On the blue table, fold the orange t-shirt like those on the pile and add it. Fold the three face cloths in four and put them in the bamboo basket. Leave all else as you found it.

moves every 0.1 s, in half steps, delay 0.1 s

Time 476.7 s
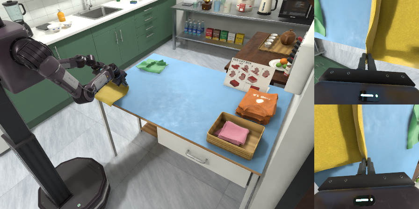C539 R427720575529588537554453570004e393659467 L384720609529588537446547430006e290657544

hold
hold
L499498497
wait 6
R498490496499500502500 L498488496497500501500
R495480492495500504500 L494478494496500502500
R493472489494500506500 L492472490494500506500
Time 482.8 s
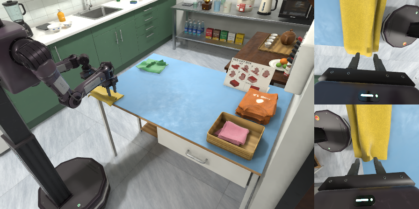C539 R406719548500600500559500581042e374664465 L360719580500600500441500419042e291664524

L500498500500500500500
hold
R497502498500500500510 L498502496500500500510
R490514494 L498516485
R484528492 L500532474
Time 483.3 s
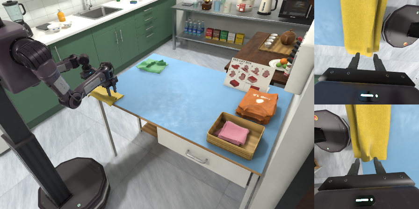C539 R405720548500600500559500581042e374664464 L360721579500600500441500419042e291664524

R489534495 L500540481
R497534498 L499540494
R501528498 L500534500501500498500
R499522497500500500489 L499524497501500498490
R497516498 L498514499
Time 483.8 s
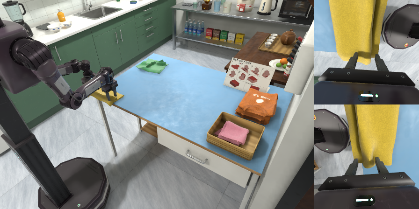C539 R404729548500600499559501581052e376664463 L361731577500600500441500419052e288664526

R498508499 L497510498
R499504497
hold
hold
R498498499500500500490 L499498497500500500487
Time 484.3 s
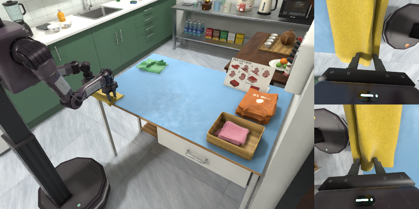C539 R404731548500600500559500581041e376664463 L360732577500600500441500419041e288664526

R498498499500500500490 L501498498
R500498500501500498496
hold
R499498497500500500500
hold
R498498499
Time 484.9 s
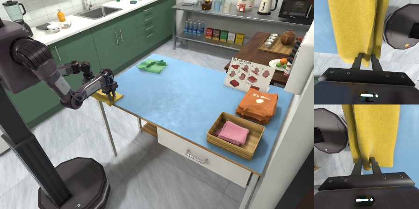C539 R404731548500600500559500581027e376664463 L361732577500600500441500419029e288664526

R498498499500500500490 L498500499500500500490
R498498499500500500490 L500500500500500500490
R500498500500500500497 L500498500500500500490
L500498500
L498498499500500500490
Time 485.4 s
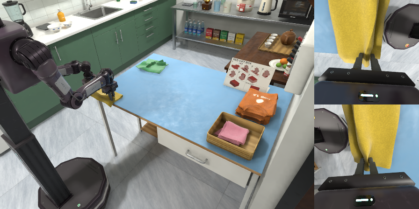C539 R404731548500600500559500581014e376664463 L361732577500600500441500419019e288664526

hold
L498500499
hold
hold
R499500497
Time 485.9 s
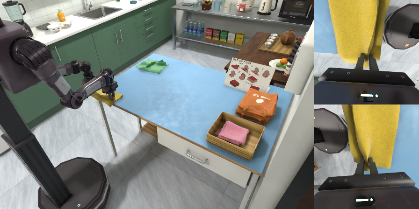C539 R404730548500600500559500581014e376664463 L361732577500600500441500419014e289664527

R499500497500500500493 L498500499500500500493
R499498497500500500493 L498500499500500500493
R500498500500500500493 L499504497
hold
hold
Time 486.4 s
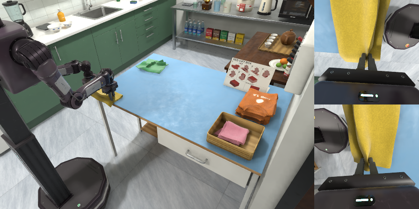C539 R404731548500600500559500581007e376664464 L361731578500600500441500419008e289664527

hold
hold
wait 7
R501492498 L497498498499500502500
R504486498498502503500 L498490499495500504500
R504480500491502506500 L501482503491500506500
